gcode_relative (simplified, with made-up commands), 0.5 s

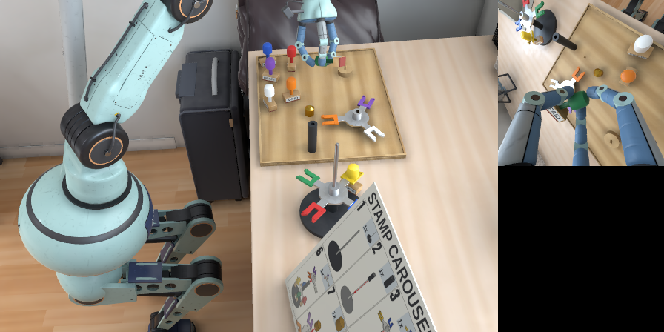R 535 96 884, -6 -58 -81, 2 81 -58, 25, tips 0 -21 146, 16 9 146, -19 11 146. Base. Camera 252 -887 1644, 6 67 -74, 98 -17 -7

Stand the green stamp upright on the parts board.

G91 G1 X-10.3 Y-15.0 Z10.0 A-7.0 B11.7 C15.4 S9.9
M100 (thumb) -1.0 0.4 -0.3
M100 (index) 1.2 0.4 0.0
M100 (middle) 0.2 -1.1 -0.2
